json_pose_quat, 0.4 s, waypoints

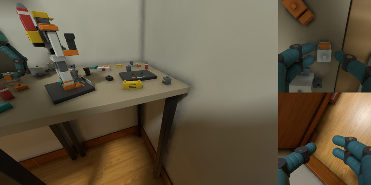R -127 -243 275, -62 -1 -78, 52 74 -42, 25, tips 0 -22 145, 12 21 147, -12 21 147. L 515 431 820, 0 0 -100, -35 94 0, 32, tips 0 25 145, 12 -24 146, -12 -24 146. Base. Head -3 29. Camera 184 -4 919, 87 -4 -49, -4 -100 0
{"right": {"position": [-0.127, -0.243, 0.275], "rotation": [0.308, -0.337, -0.881, 0.122], "gripper": 0.025, "thumb": [0.000, -0.022, 0.145], "index": [0.012, 0.021, 0.147], "middle": [-0.012, 0.021, 0.147]}, "left": {"position": [0.515, 0.431, 0.820], "rotation": [0.001, -0.179, 0.984, 0.001], "gripper": 0.032, "thumb": [0.000, 0.025, 0.145], "index": [0.012, -0.024, 0.146], "middle": [-0.012, -0.024, 0.146]}, "base": [0.000, 0.000, 0.000], "head": [-0.044, 0.513]}

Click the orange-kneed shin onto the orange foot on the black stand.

{"right": {"gripper": 0.026, "thumb": [0.000, -0.021, 0.146]}, "left": {"position": [0.515, 0.431, 0.815], "rotation": [0.002, -0.174, 0.985, 0.001], "gripper": 0.028, "thumb": [0.000, 0.022, 0.145], "index": [0.012, -0.020, 0.146], "middle": [-0.012, -0.020, 0.146]}}
